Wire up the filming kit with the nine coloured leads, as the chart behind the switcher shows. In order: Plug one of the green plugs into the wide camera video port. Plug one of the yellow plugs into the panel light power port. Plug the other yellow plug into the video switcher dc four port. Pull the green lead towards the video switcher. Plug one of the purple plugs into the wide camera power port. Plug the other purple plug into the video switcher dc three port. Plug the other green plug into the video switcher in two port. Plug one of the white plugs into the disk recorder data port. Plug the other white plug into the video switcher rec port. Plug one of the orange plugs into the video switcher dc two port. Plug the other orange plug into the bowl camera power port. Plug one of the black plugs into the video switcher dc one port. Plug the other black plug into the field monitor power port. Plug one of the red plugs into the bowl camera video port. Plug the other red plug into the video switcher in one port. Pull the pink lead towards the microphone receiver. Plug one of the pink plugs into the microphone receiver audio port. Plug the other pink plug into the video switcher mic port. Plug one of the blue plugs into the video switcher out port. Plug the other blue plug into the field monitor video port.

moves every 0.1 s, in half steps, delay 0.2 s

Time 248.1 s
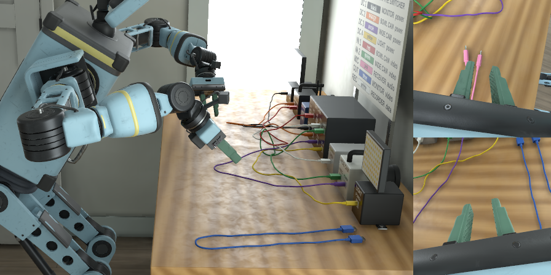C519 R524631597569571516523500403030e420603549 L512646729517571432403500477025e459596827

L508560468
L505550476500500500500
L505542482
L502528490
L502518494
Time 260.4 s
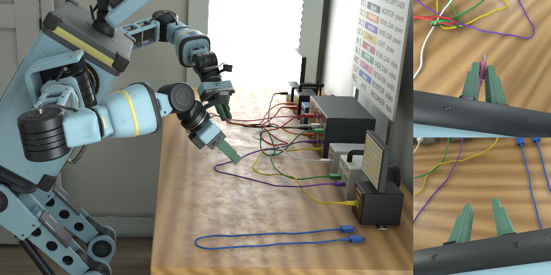C519 R524631597569571516523500403030e420603549 L526643725539571441417499444010e466588820

L610456493500432500500
L618486494500428500500e560478413
L620510494500426500500e565490397
L618522496500428498500e563506389
L614528497500434498500e557520387
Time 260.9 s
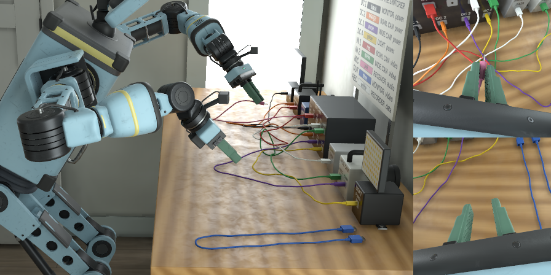C519 R524631597569571516523500403030e420603549 L557630724566571477467499405010e480577799

L600534499500452500500
L582544500500474500500
L562546503500490500500
L546538502
L532528502
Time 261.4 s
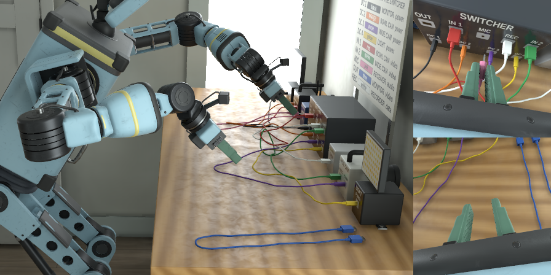C519 R524631597569571516523500403030e420603549 L580638724570571502503499400010e490583779

L520520501
hold
L502504500
hold
hold
